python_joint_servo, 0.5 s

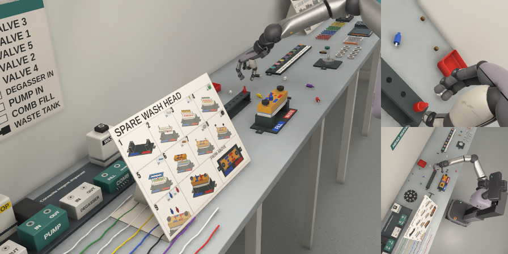R joints 121 40 41 86 88 37 -132, 621 -199 111, 0 0 -100, 100 1 0, 26, tips 13 20 104, 20 58 105, 5 59 105, -8 34 55. Torso joints 771. Base. Camera -45 1241 711, 49 -75 -45, -85 -52 -5
arm.servo_j([2.113, 0.707, 0.724, 1.506, 1.532, 0.652, -2.296])
arm.gripper.move(0.026)
arm.move_thumb(0.013, 0.020, 0.104)
arm.move_index(0.020, 0.058, 0.105)
arm.move_middle(0.005, 0.059, 0.105)
arm.move_ring(-0.008, 0.034, 0.055)
torso.move(0.771)
base.move(0.000, 0.000, 0.000)

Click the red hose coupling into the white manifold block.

arm.servo_j([2.065, 0.694, 0.727, 1.448, 1.543, 0.620, -2.328])
arm.move_middle(0.004, 0.060, 0.105)
